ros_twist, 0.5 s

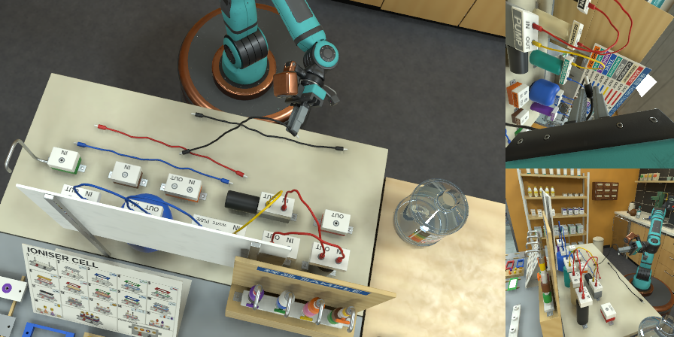R 484 324 1081, 99 6 -8, 3 59 81, 13. Base. Camera 1116 418 2494, -32 -10 -94, -43 90 5

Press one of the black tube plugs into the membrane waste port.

twist: {linear: {x: 0.126, y: -0.047, z: 0.078}, angular: {x: -0.55, y: -0.31, z: -0.22}}
gripper: {position: 0.000}
cmd_vel: {linear: {x: 0.000, y: 0.000}, angular: {z: 0.000}}
